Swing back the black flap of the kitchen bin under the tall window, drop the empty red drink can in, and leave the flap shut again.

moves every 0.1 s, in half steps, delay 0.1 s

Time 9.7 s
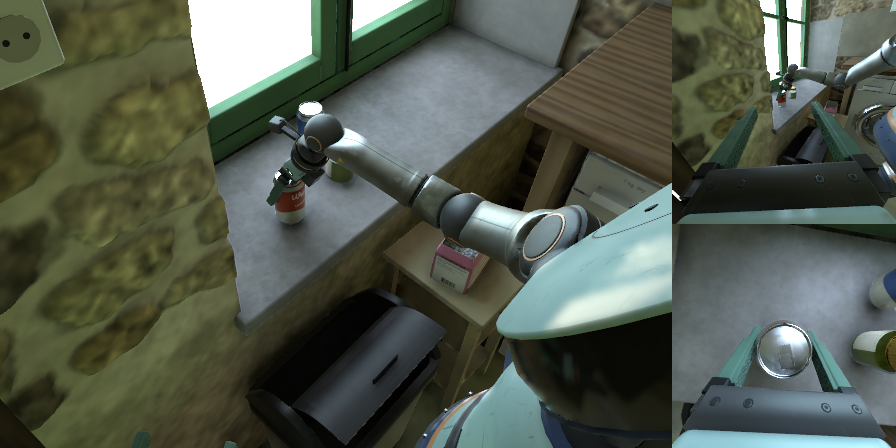C548 R477708461465589529564500577065e556665405 L466643307513507599599494487080e504686221

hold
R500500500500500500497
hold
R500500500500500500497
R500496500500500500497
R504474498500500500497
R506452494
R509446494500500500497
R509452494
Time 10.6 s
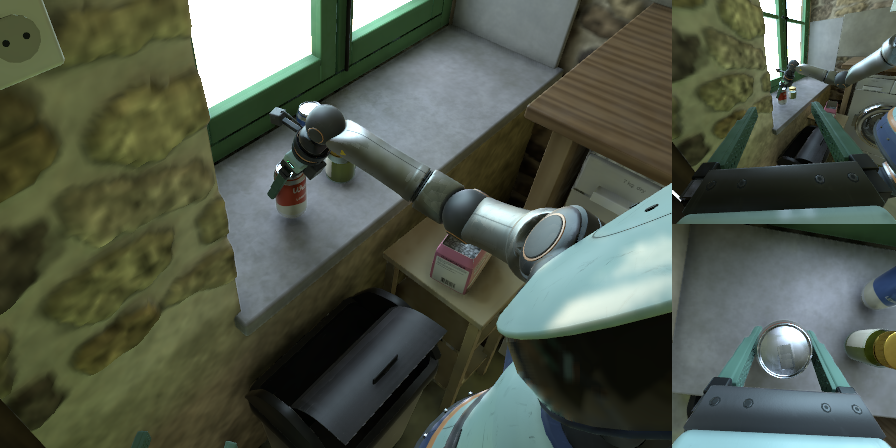C548 R477702461465589529564500577063e557664406 L466643307513507599599494487080e504686221

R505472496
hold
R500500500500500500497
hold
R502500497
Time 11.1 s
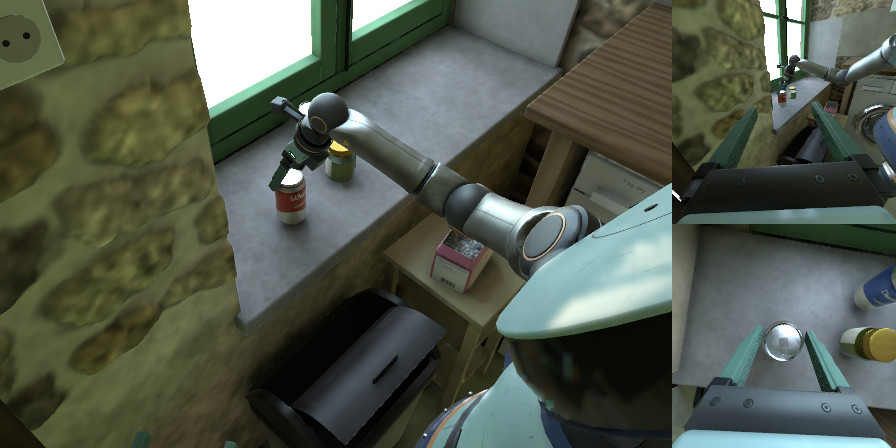C548 R478697460465589529564500577063e558663408 L466643307513507599599494487080e504686221

R514500478501498498500
R531498455500494496500
R547496433500492496500e559520490
R556498415500490496497e569522485
R561504408499488494500e572520480
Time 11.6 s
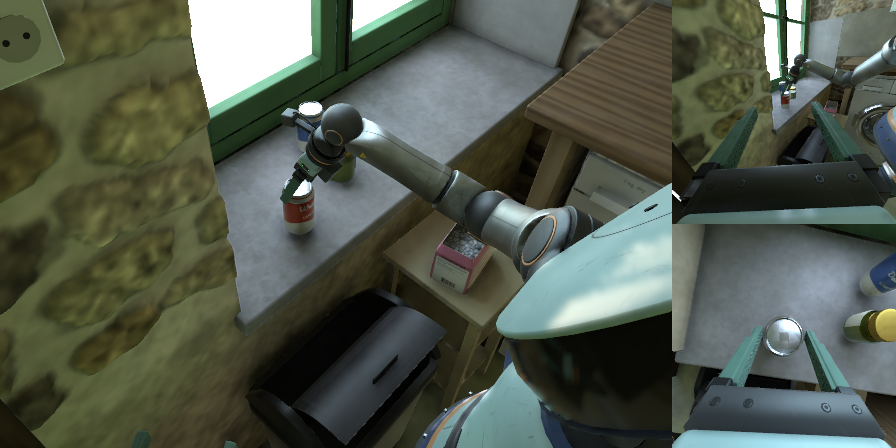C548 R486696449466590528561498579060e566665407 L466644307513507599599494487080e504686221

R562512409500488493497e572518477
R564526410499490494500e571520470
R559536419497490493497e566520464
R536528451498494496500e539512475
R511512486498498499497
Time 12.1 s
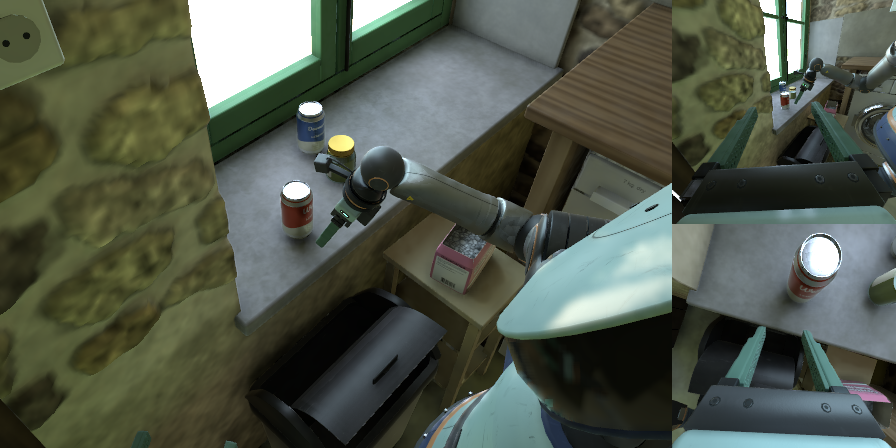C548 R502701426468591525552496585053e586671399 L466643307513507599599494487080e504686221

R500504500
R499500502498500499497
hold
R500500500500500500497
hold
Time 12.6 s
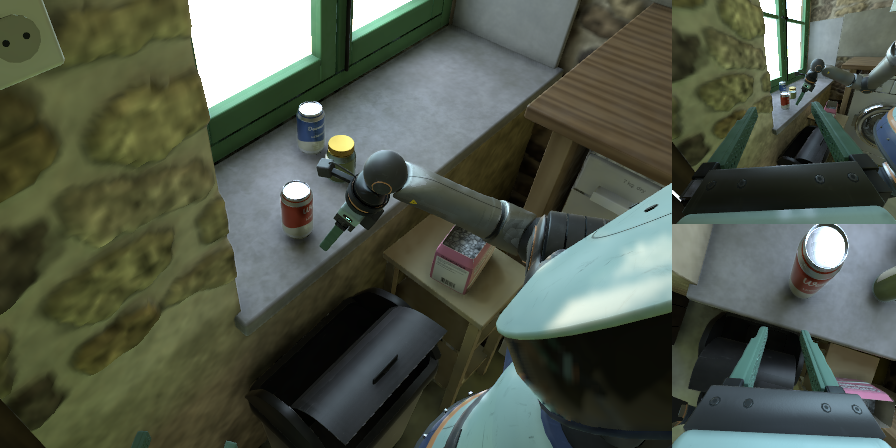C548 R503702426468592524552496585045e587671398 L466643307513507599599494487080e504686221

R500500500500500500497
hold
R500500500500500500497
hold
R500500500500500500497
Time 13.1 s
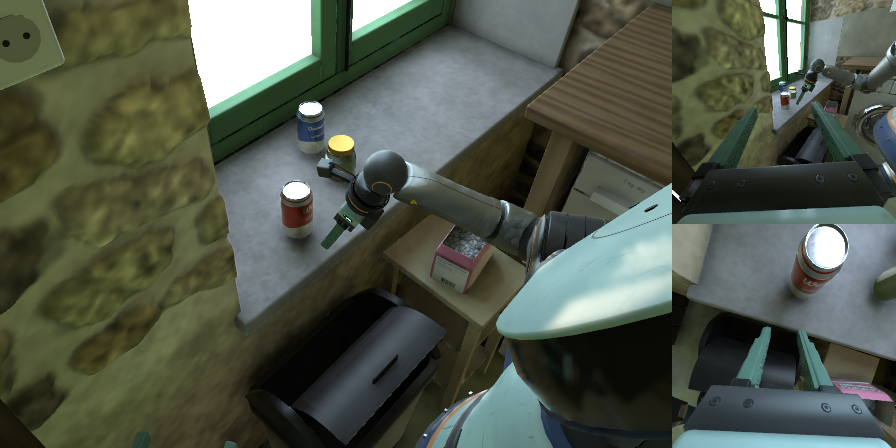C548 R503702426468592524552496585038e587671398 L466643307513507599599494487080e504686221

hold
R500500500500500500497
hold
R500500500500500500497
hold
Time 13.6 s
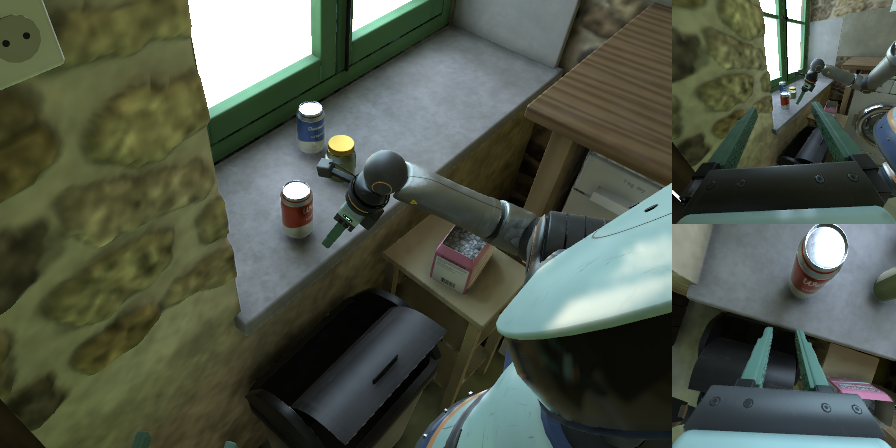C548 R502702426468592524552496585030e587671398 L466643307513507599599494487080e504686221

R500500500500500500497
hold
R500500500500500500497
hold
R500500500500500500497
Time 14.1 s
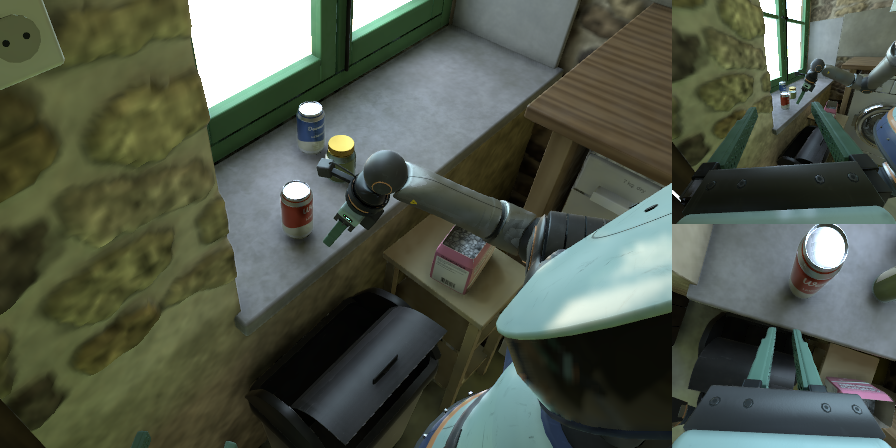C548 R502702426468592524552496585023e587671398 L466643307513507599599494487080e504686221

hold
R500500500500500500497
hold
R500500500500500500497
hold
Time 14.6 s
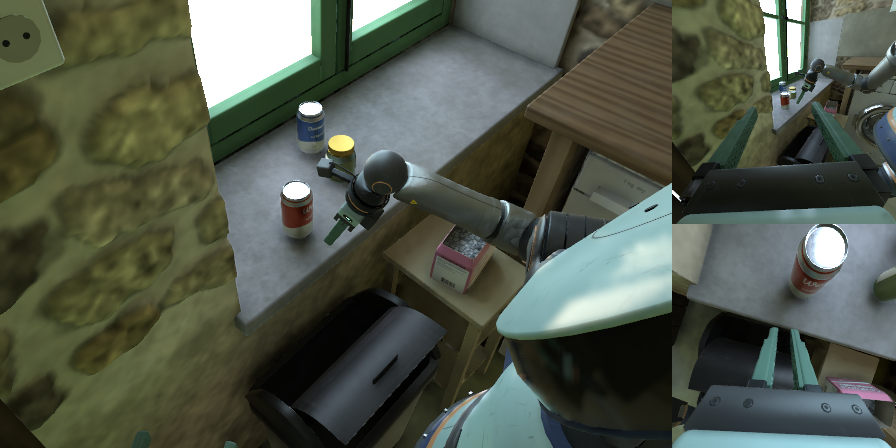C548 R502702426468592524552496585015e587671398 L466643307513507599599494487080e504686221

R500500500500500500497
hold
R500500500500500500497
hold
R500500500500500500497
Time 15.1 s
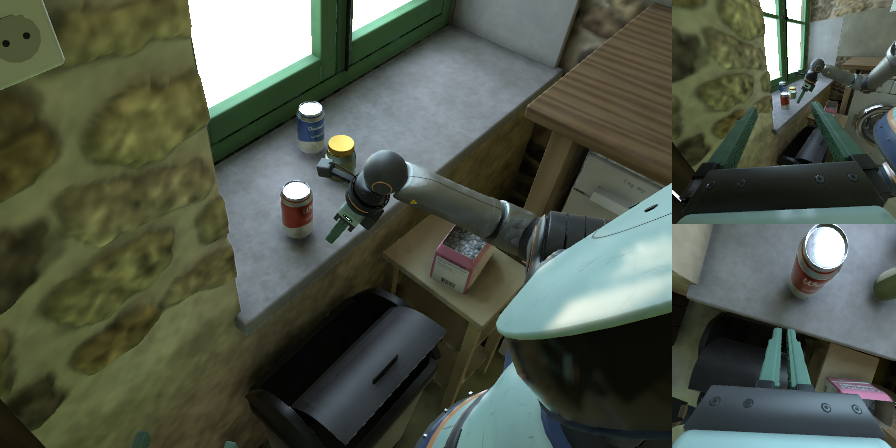C548 R502702426468592524552496585007e587671398 L466643307513507599599494487080e504686221

hold
R498500503500502500540
R492500512499504502540
R487500520501506503540
R485500524501508503540
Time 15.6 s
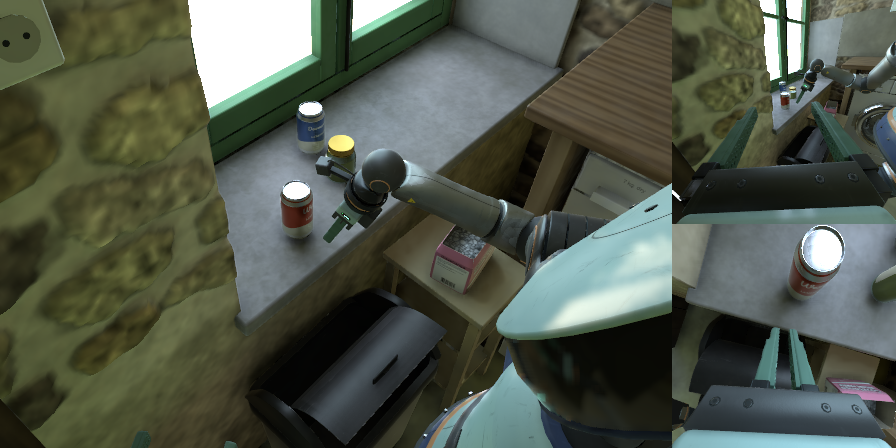C548 R501702427468591524554497584018e587671399 L466643307513507599599494487080e504686221

R485498524501508503540
R485498524501508503540
R485498524501508503540
R486498522500508504500
R488498523500510504500
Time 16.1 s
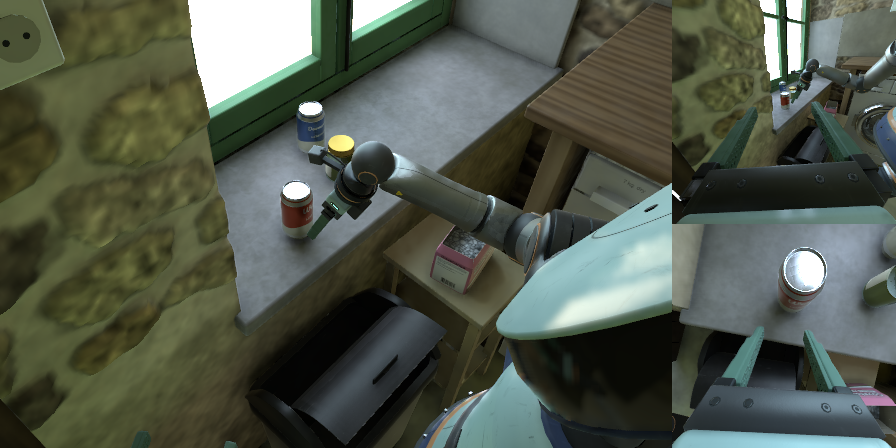C548 R497701434467590527561498579067e581671400 L466643307513507599599494487080e504686221

R487500525498510503500
R484502525499508502500
R478506527501508503500
R476508527
R473516528
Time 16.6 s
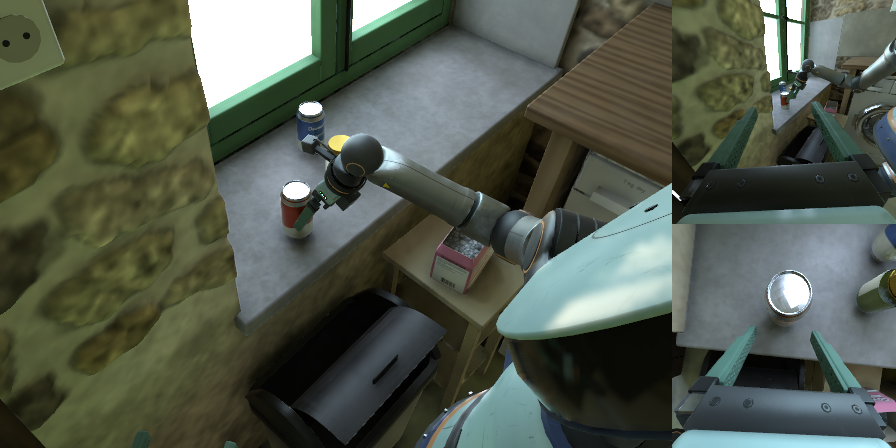C548 R493702441467590529566500575080e577671401 L466643307513507599599494487080e504686221

R470518528
R468520527
R468518527502502501500
R472518525
R478514519
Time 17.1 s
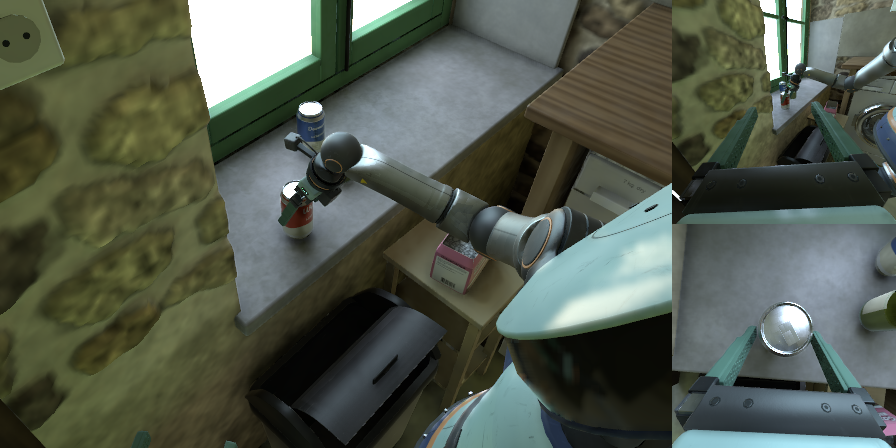C548 R484707448467590530567500574080e568670403 L466643307513507599599494487080e504686221

R489508510
R498502503
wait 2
R500500500499500502497
hold
R500500500500500500497
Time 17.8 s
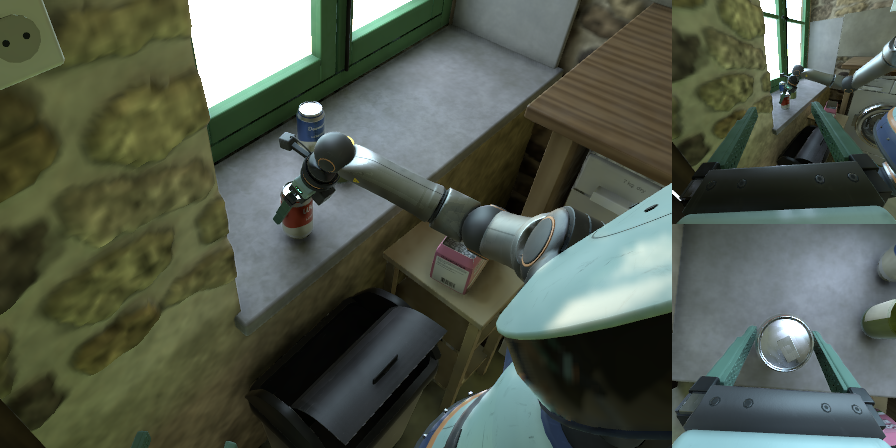C548 R482709450467589530567500574077e565670403 L466643307513507599599494487080e504686221

hold
R500500500500500500497
hold
R500500500500500500497
hold
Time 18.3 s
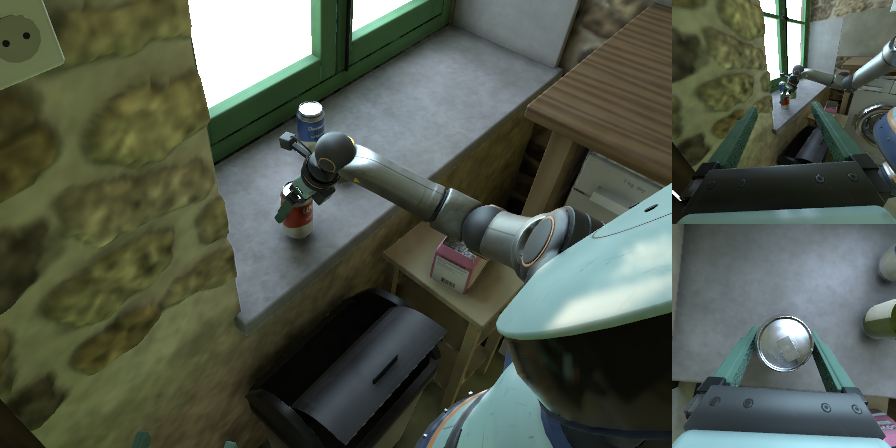C548 R482709450467589530567500574071e566670403 L466643307513507599599494487080e504686221

R500500500500500500497
Re496504495
R500500500500500500497
hold
R500500500500500500497
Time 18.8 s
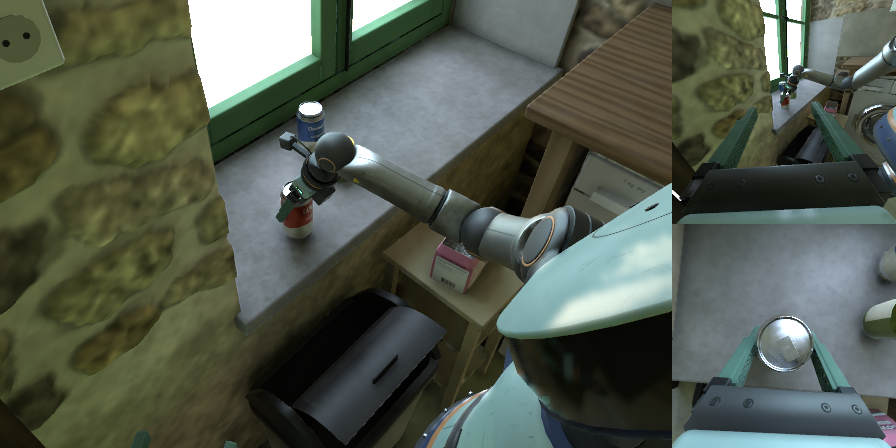C548 R482709450467589530567500574064e565670402 L466643307513507599599494487080e504686221

hold
R501490498500500500497
R505466496500500500497
R509448494500500500497
R509446494
R506458494500500500497
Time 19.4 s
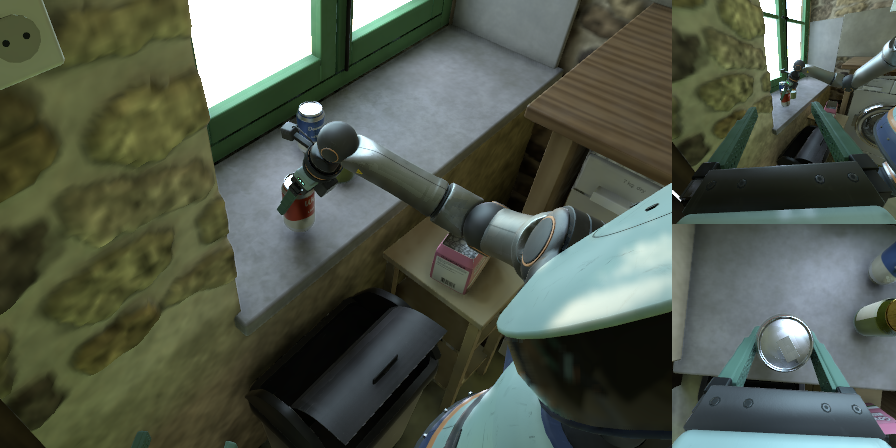C548 R484701449467589530567500574063e566669404 L466643307513507599599494487080e504686221

R502478497
hold
hold
hold
R516500479499496497500
R535500456499492494500e536512492
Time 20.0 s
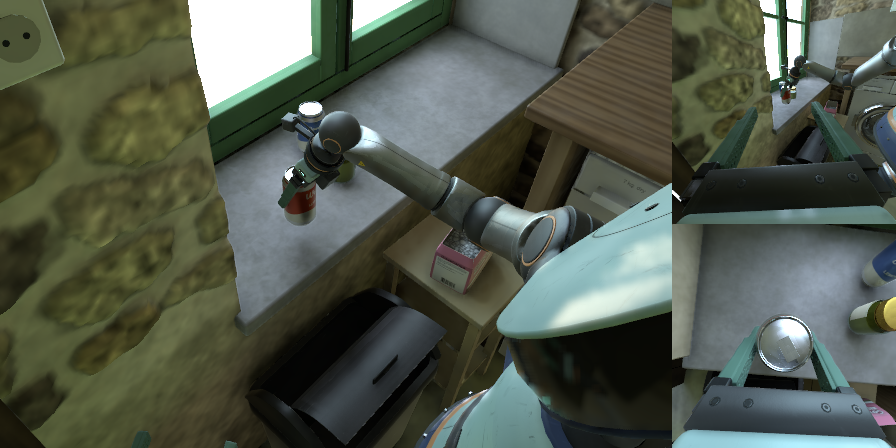C548 R485697447467590530566500575063e568667405 L466644308513507599599494487080e504686221

R552500433499488494500e555516485
R561506418498486492500
R568518415498486492500
R566534419496486491500
R552562433497486493500
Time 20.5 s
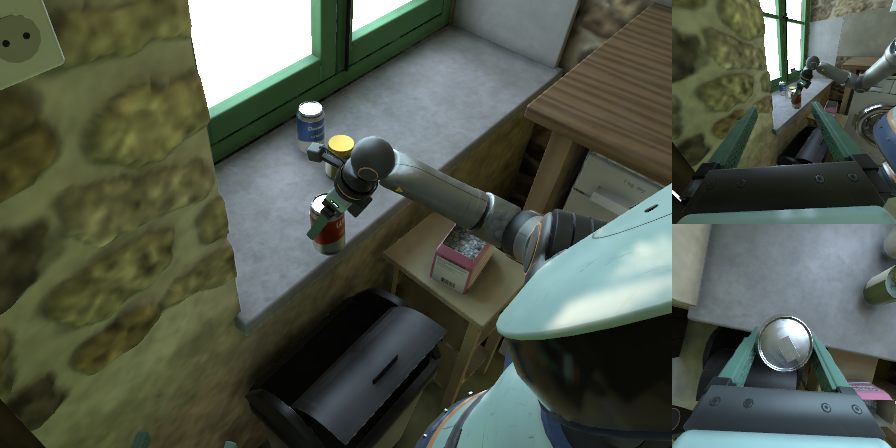C548 R502700426470592524557497582063e585671399 L466643307513507599599494487080e504686221

R535586449498484499500e558524449
R517600466500484504500
R504606479502482508500
R499608487504484509500
R495604492504486509500
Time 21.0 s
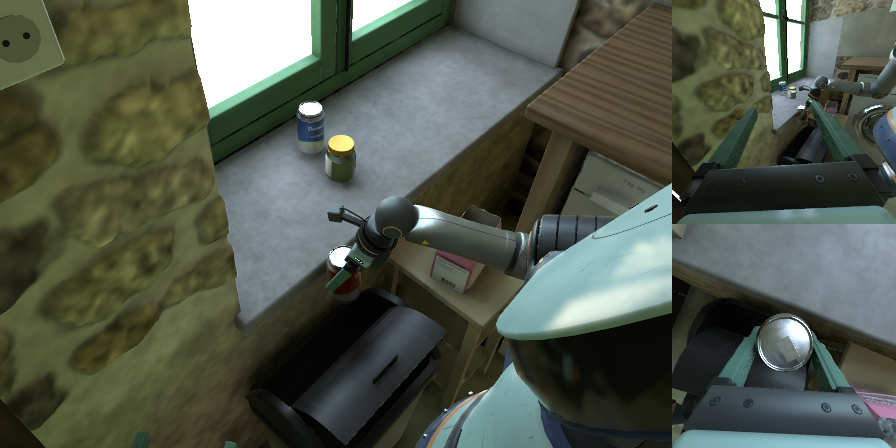C548 R506724418463591520545498589063e596676389 L466643307513507599599494487080e504686221

R493598496502488508500
R493588500500492507500
R491578504
R491572506
R493560507
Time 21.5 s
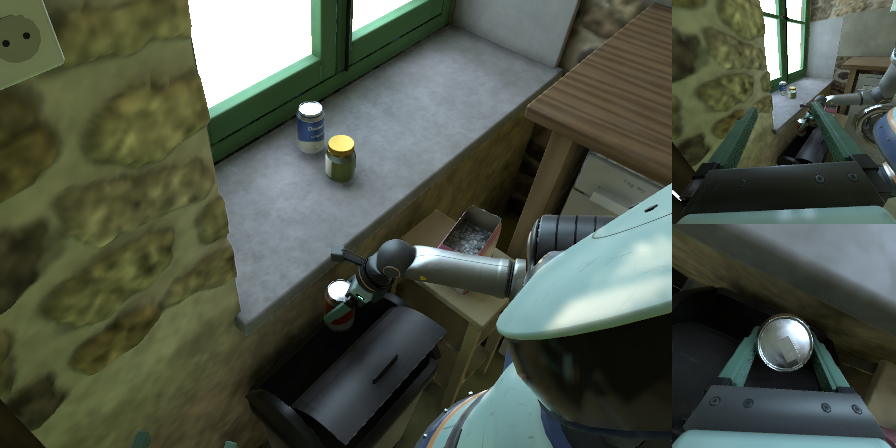C548 R504748417457588518538500592063e596680382 L466643307513507599599494487080e504686221

R495548504500498500500
R496526502
hold
hold
hold
R502500501500502500517
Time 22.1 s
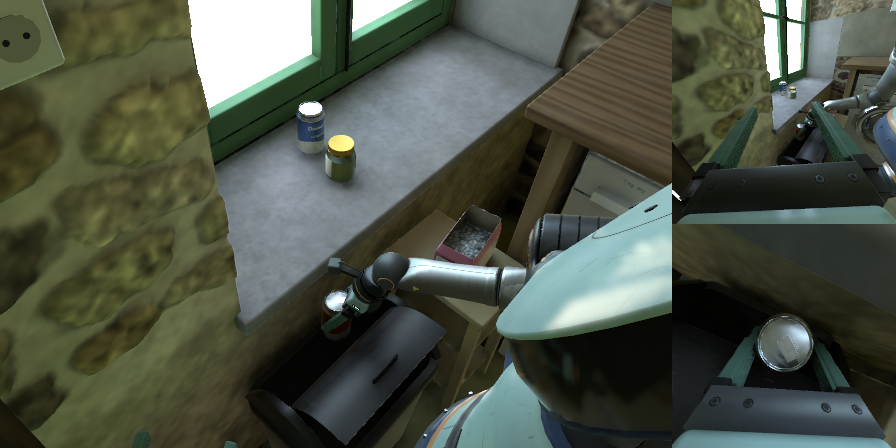C548 R503757418457588517537500593063e592682381 L466643307513507599599494487080e504686221

hold
R500500500500500500500
hold
hold
hold
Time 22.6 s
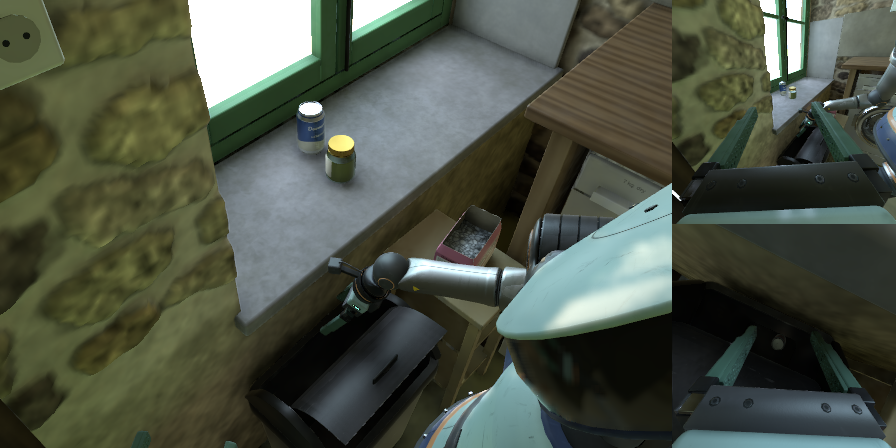C548 R503757418457588518538500593080e592682381 L466643307513507599599494487080e504686221

hold
hold
R516492482499498497460
R534484462498494496460
R548476447496494495460
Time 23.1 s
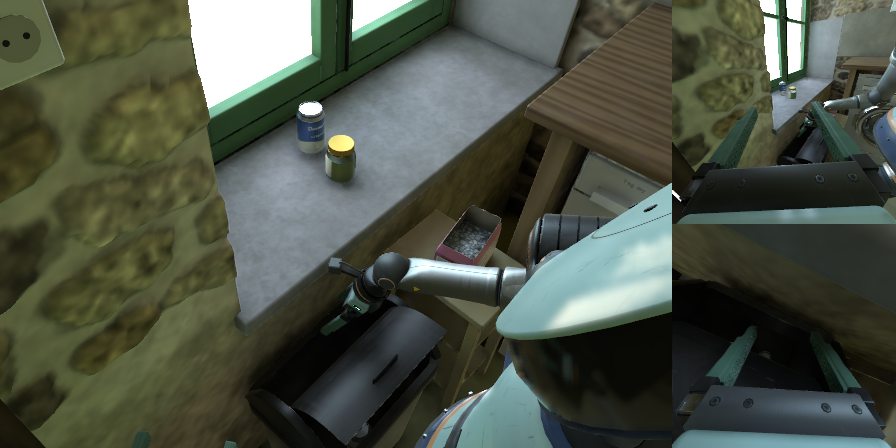C548 R506756415458589517537500593070e596681380 L466644308513507599599494487080e504686221

R554472442494494494460
R555464440493494493460
R552458441492494495460
R548464443490494496461
R545478448490496496500
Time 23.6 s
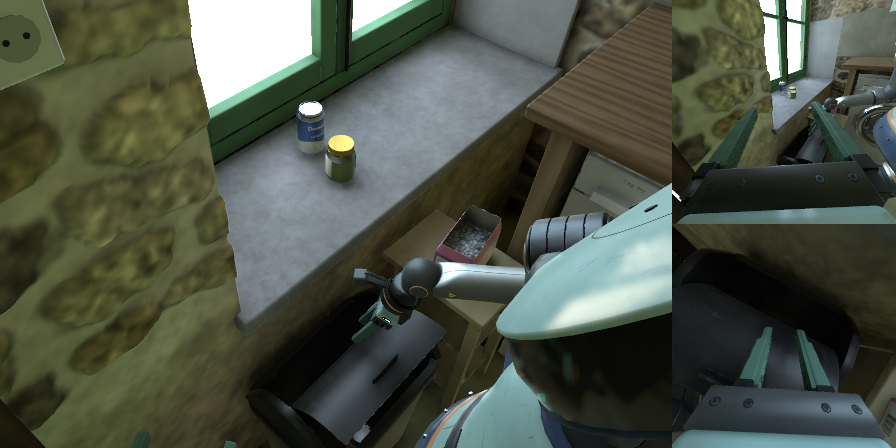C548 R520746400461592509531504595025e611673377 L466643307513507599599494487080e504686221

R534506462495498497500
R520534472497498498500
R513548475497498498500
R513548475496498495500
R514550478496498495500
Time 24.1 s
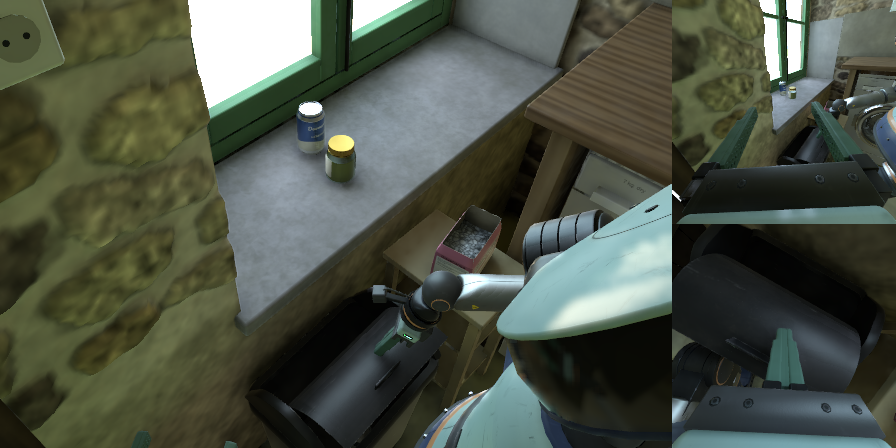C548 R527750392463593504530507595000e615672373 L466643307513507599599494487080e504686221

R515548481496498495500
R517546485496498495500
R517540492496498495500
R512524496
hold
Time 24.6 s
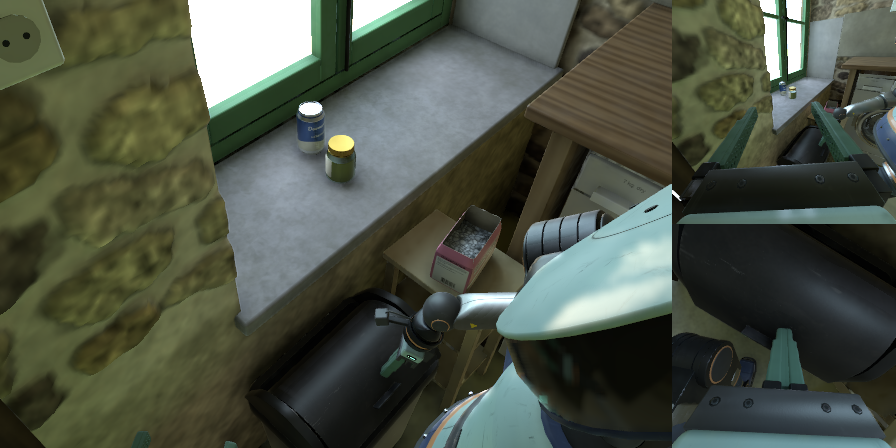C548 R531762387467595500528509595000e613675371 L466643307513507599599494487080e504686221

hold
hold
R497506501
R497510501
R499512502
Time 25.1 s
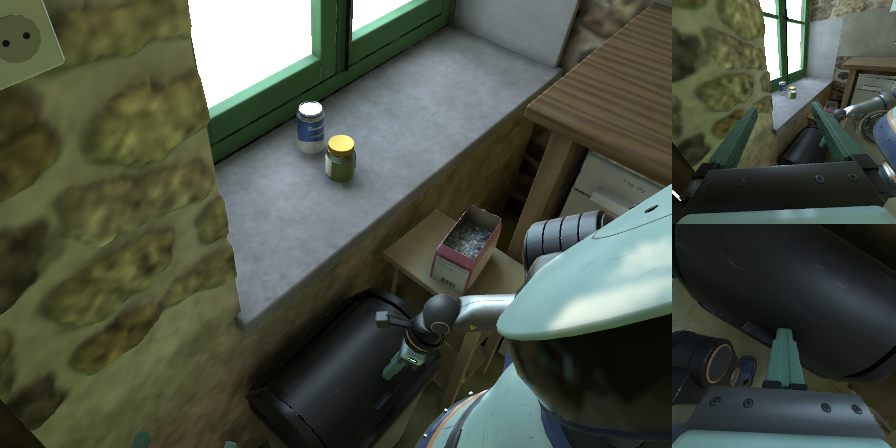C548 R531764387468595500528509595000e612675371 L466643307513507599599494487080e504686221

R500512500
R500508500
hold
hold
R500480500
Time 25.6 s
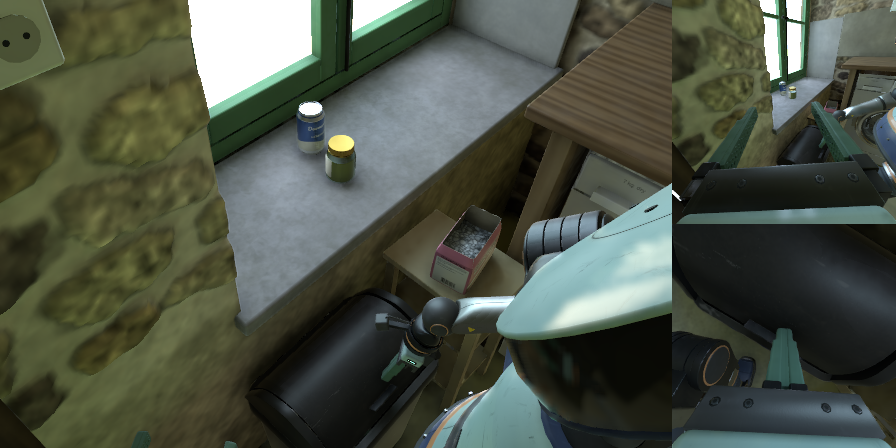C548 R531765387468595500528509596000e611676371 L466643307513507599599494487080e504686221

R500458500500500500540
R495434504500500500540
R490420508500500500540
R488416511500500500540
R485422512500500500540
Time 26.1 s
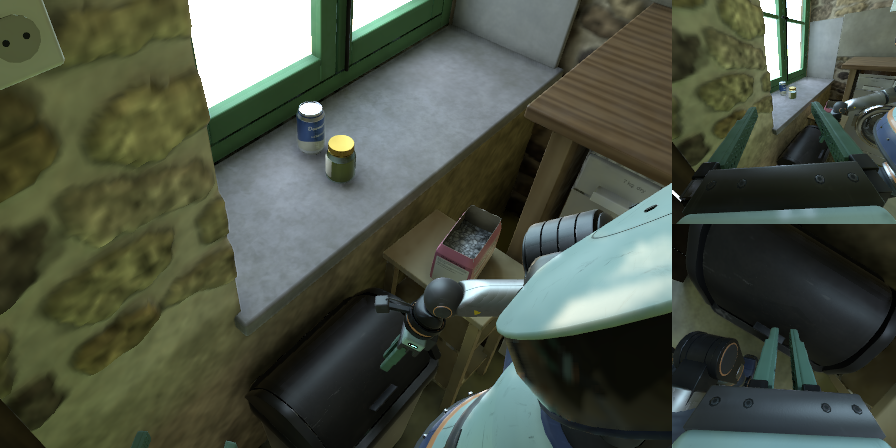C548 R530750388468595500528509595020e615672374 L466643307513507599599494487080e504686221

R486438510500500500540
R491458506500500500540
R495478504500500500538
hold
hold
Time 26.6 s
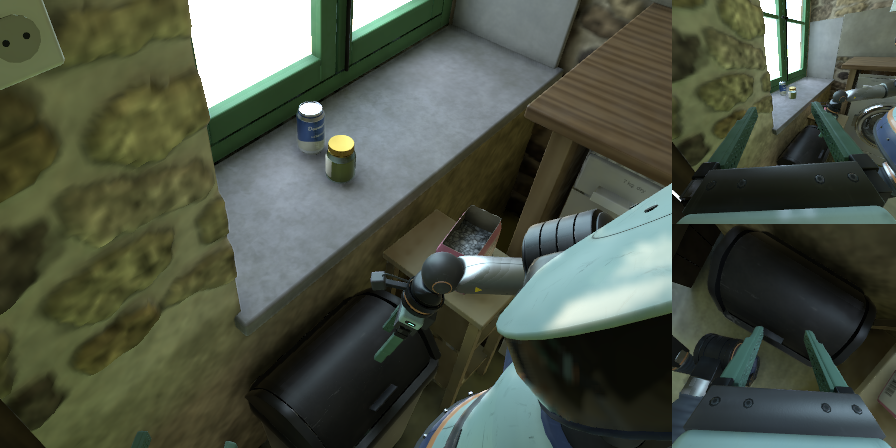C548 R527738390468595500528509595065e616668378 L466643307513507599599494487080e504686221

hold
R485508516502500504460
R467518533505500508460
R454526547508498510460
R448530552510498511460
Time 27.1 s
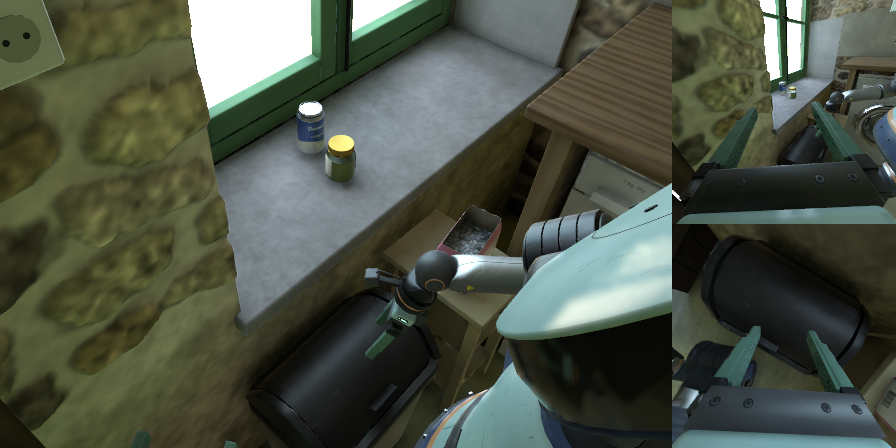C548 R523741395464593502528508596064e613670379 L466643307513507599599494487080e504686221

R445532553510498511460
R447536549508498510460
R453540548508498510460
R454542547508498510467
R459542543508498510500
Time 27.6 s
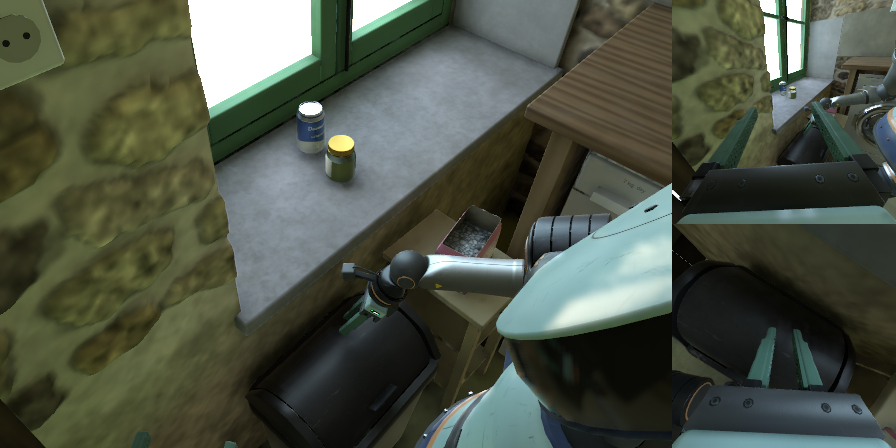C548 R509751409456589509525503597019e602676383 L466643307513507599599494487080e504686221

R466542535506498509500
R480536520504500505500
R490530508
R497524501
R502518501
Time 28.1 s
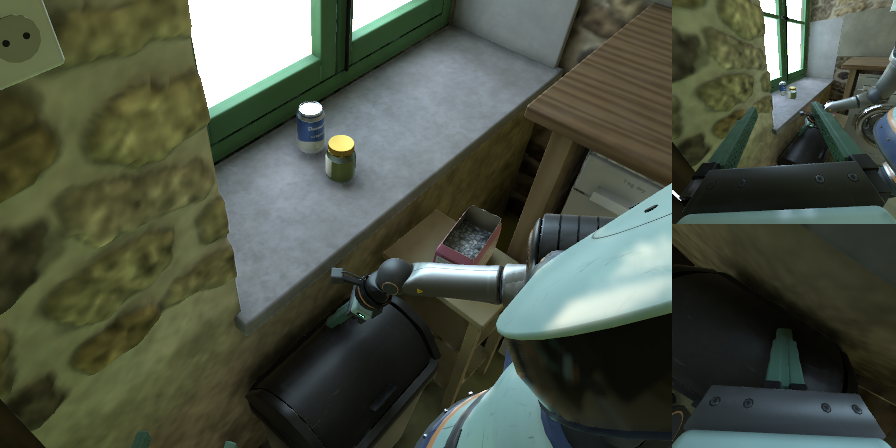C548 R502761415451587512524500597000e592681383 L466643307513507599599494487080e504686221

R502510501
hold
hold
R501504498
R501508498
R501508498
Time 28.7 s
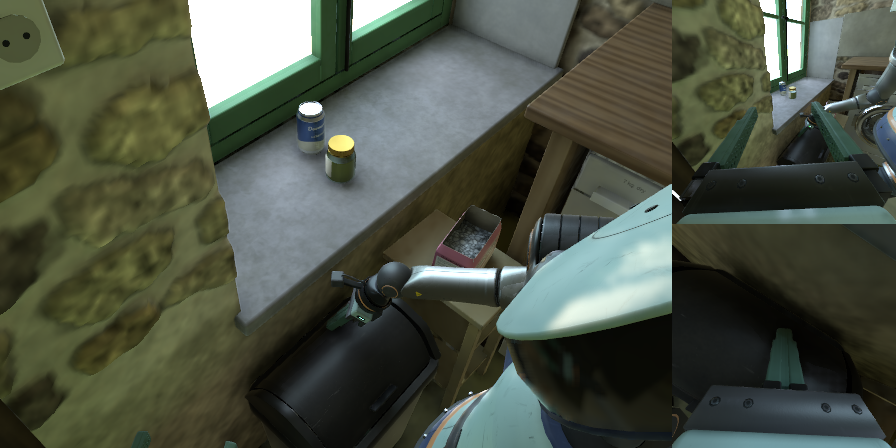C548 R503763415451586512524500597000e591681383 L466643307513507599599494487080e504686221

hold
hold
R501476498
R506448494500500500540
R521424490500500500540
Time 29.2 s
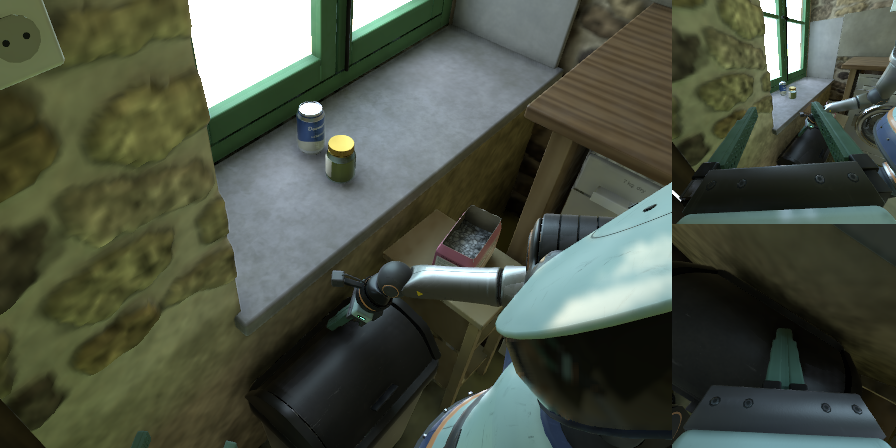C548 R503760414451587512524500597000e592681383 L466644308513507599599494487080e504686221

R535414482500500500540e561468501
R546410477500498500540e570462495
R550418473500498500540e566460492
R543438477500500500540e554464494
R529456485500500500540
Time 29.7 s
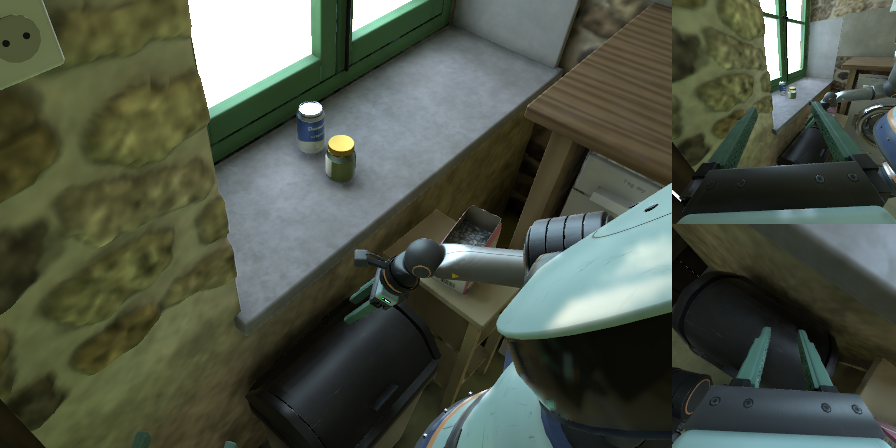C548 R514738409451587512524500597043e608672382 L466644307513507599599494487080e504686221

R514478492500500500532
hold
R500500500
hold
hold
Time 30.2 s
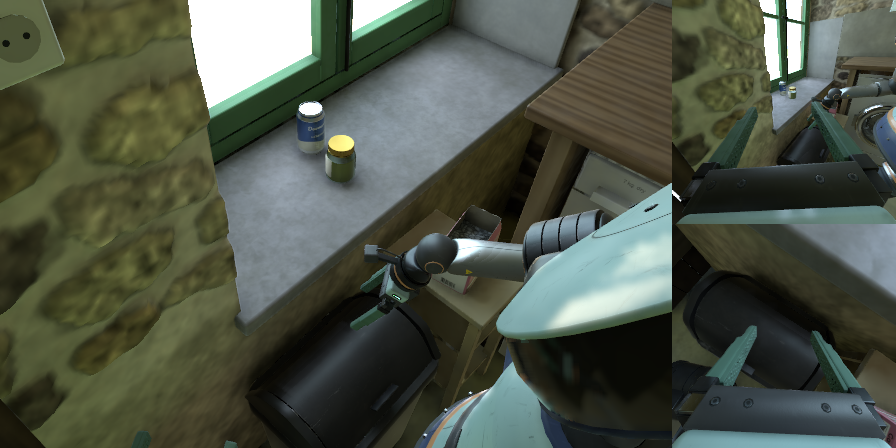C548 R517734407451587512524500597080e613669382 L466643307513507599599494487080e504686221

hold
hold
hold
hold
hold
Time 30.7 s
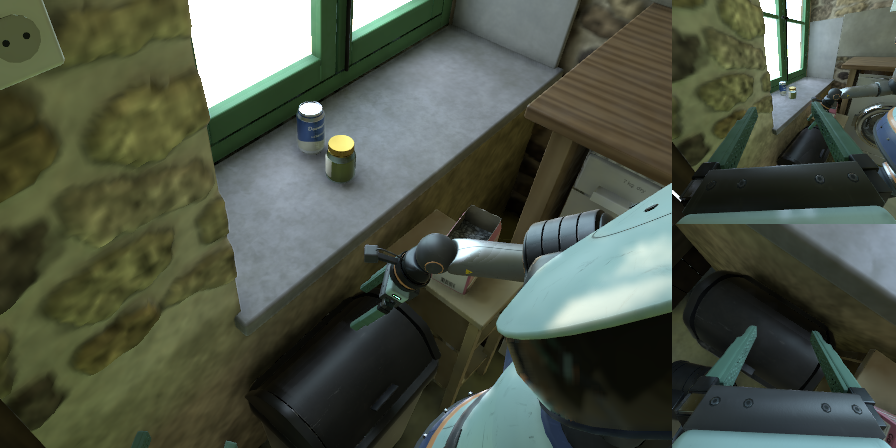C548 R516734407451587512524500597080e613669382 L466643307513507599599494487080e504686221

hold
hold
hold
hold
hold
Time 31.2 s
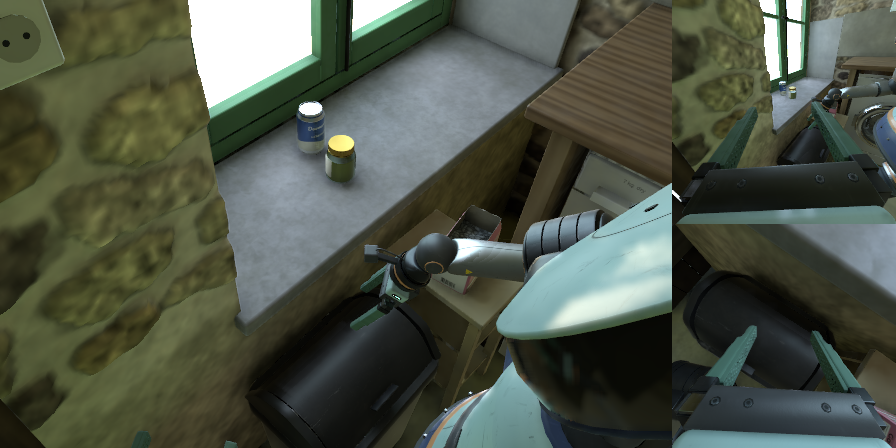C548 R516734407451587512524500597080e613669382 L466643307513507599599494487080e504686221

done
